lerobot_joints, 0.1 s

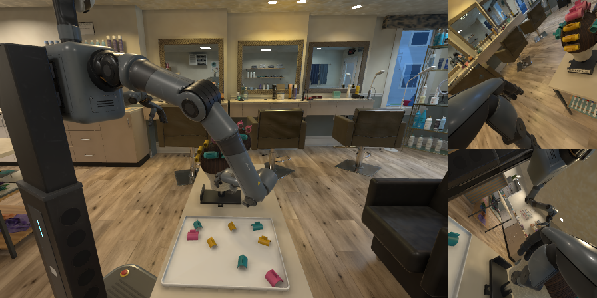R joints 5 78 -73 62 5 85 -1, 311 -442 144, 40 52 -75, -12 85 52, 33, tips 17 22 124, 26 71 125, 6 71 124, -13 40 67. L joints 24 47 -42 131 19 -88 62, 506 128 332, 0 0 -100, -100 0 0, 96, tips 17 13 122, 29 -106 123, 6 -107 125, -18 -107 121. Torso joints 780. Base. Camera -381 -857 568, 82 49 -30, 51 -86 -1
{"right_j1.pos": 4.7, "right_j2.pos": 78.2, "right_j3.pos": -72.9, "right_j4.pos": 61.8, "right_j5.pos": 5.3, "right_j6.pos": 85.4, "right_j7.pos": -1.0, "right_grip.pos": 34, "right_thumb_x.pos": 16.9, "right_thumb_y.pos": 21.9, "right_thumb_z.pos": 124.0, "right_index_x.pos": 25.7, "right_index_y.pos": 71.0, "right_index_z.pos": 124.8, "right_middle_x.pos": 5.6, "right_middle_y.pos": 70.8, "right_middle_z.pos": 124.4, "right_ring_x.pos": -13.1, "right_ring_y.pos": 40.0, "right_ring_z.pos": 66.8, "left_j1.pos": 23.5, "left_j2.pos": 47.4, "left_j3.pos": -42.3, "left_j4.pos": 130.9, "left_j5.pos": 19.5, "left_j6.pos": -88.4, "left_j7.pos": 62.3, "left_grip.pos": 100, "left_thumb_x.pos": 16.9, "left_thumb_y.pos": 12.6, "left_thumb_z.pos": 122.0, "left_index_x.pos": 29.1, "left_index_y.pos": -106.0, "left_index_z.pos": 123.5, "left_middle_x.pos": 5.6, "left_middle_y.pos": -106.9, "left_middle_z.pos": 124.6, "left_ring_x.pos": -18.0, "left_ring_y.pos": -107.0, "left_ring_z.pos": 121.0, "t1.pos": 780.1, "forward.pos": 0.0, "left.pos": 0.0, "turn_left.pos": 0.0}

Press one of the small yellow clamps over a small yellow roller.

{"right_j1.pos": 10.5, "right_j2.pos": 76.4, "right_j3.pos": -76.3, "right_j4.pos": 55.3, "right_j5.pos": -3.1, "right_j6.pos": 86.5, "right_j7.pos": 2.0, "right_grip.pos": 34, "right_thumb_x.pos": 17.0, "right_thumb_y.pos": 21.2, "right_thumb_z.pos": 123.6, "right_index_x.pos": 25.5, "right_index_y.pos": 71.4, "right_index_z.pos": 124.4, "right_middle_x.pos": 5.6, "right_middle_y.pos": 70.9, "right_middle_z.pos": 124.3, "right_ring_x.pos": -13.3, "right_ring_y.pos": 40.2, "right_ring_z.pos": 66.5, "left_j1.pos": 23.5, "left_j2.pos": 47.4, "left_j3.pos": -42.3, "left_j4.pos": 130.9, "left_j5.pos": 19.5, "left_j6.pos": -88.4, "left_j7.pos": 62.3, "left_grip.pos": 100, "left_thumb_x.pos": 16.8, "left_thumb_y.pos": 12.6, "left_thumb_z.pos": 122.0, "left_index_x.pos": 29.1, "left_index_y.pos": -105.9, "left_index_z.pos": 123.5, "left_middle_x.pos": 5.6, "left_middle_y.pos": -106.9, "left_middle_z.pos": 124.6, "left_ring_x.pos": -18.0, "left_ring_y.pos": -107.0, "left_ring_z.pos": 121.0, "t1.pos": 780.2, "forward.pos": 0.0, "left.pos": 0.0, "turn_left.pos": 0.0}
